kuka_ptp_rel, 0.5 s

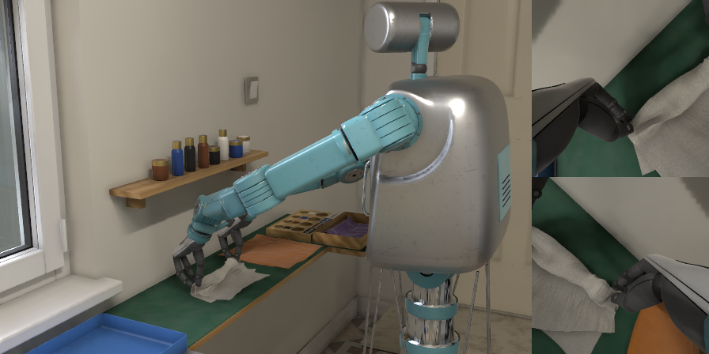R joints 57 -3 -61 43 23 -62 49, 583 -29 40, -20 1 -98, 98 -5 -20, 0, tips 15 44 123, 25 52 125, 5 53 124. L joints 65 20 -84 55 47 -50 48, 600 167 36, -17 1 -98, -98 0 17, 0, tips 15 -30 124, 20 -43 123, 5 -45 125. Torso joints 339. Base. Camera -347 1523 678, 46 -86 -21, -88 -47 -1

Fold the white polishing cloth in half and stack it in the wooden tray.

R: PTP_REL {A1 4.85, A2 -5.78, A3 -2.27, A4 -17.55, A5 8.80, A6 8.71, A7 -9.10}
L: PTP_REL {A1 -0.08, A2 -0.21, A3 -0.04, A4 -0.24, A5 -0.07, A6 0.08, A7 0.05}
